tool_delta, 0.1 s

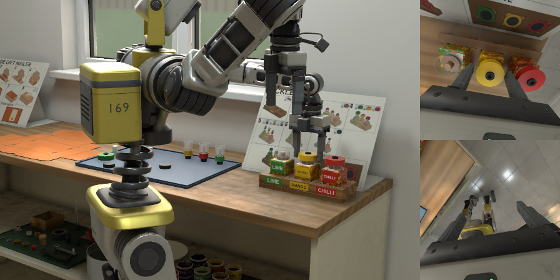R 166 247 1421, 0 100 0, 37 0 -93, 110. L 291 465 1826, 0 100 0, 79 0 -62, 66. Base. Camera 1427, 0 23 97, 100 -1 0

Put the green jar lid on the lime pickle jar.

L500498483 B500500500
